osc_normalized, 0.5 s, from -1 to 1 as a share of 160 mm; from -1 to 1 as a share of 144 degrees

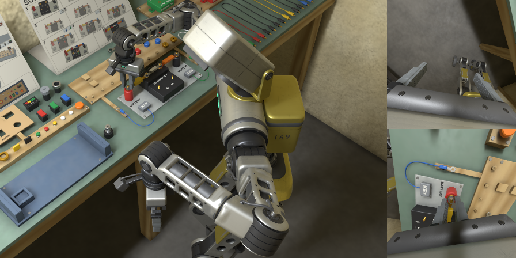R 395 -306 936, 0 1 -100, 94 -35 0, 18. L 293 312 1115, 0 0 -100, 0 -100 0, 110. Base. Camera 278 1031 2279, -6 -64 -76, -100 5 4

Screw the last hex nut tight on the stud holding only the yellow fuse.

[0.000, 0.000, 0.000, 0.000, -0.003, 0.433, 0.67, 0.000, 0.000, 0.000, 0.000, 0.000, 0.000, -1.00, 0.000, 0.000, 0.000]
